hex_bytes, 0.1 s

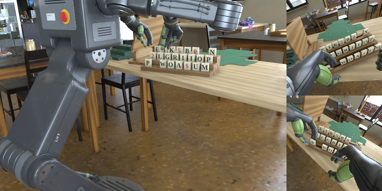R 92 186 1261, -29 94 17, 51 0 86, 30, tips 15 24 124, 24 69 125, 7 70 125, -10 40 66, -21 39 60. L 12 189 1389, 29 94 -17, -50 0 -86, 31, tips 15 -24 125, 24 -70 125, 6 -70 125, -10 -40 66, -22 -39 59. Base. Camera 1127, -1 32 95, 100 4 0

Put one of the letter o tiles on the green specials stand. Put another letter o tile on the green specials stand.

7DB8467F3800800800AF48008008008008008008008008008008008008008008008237E280D800800800ADA800800800800800800800800800800800800800800800800800800
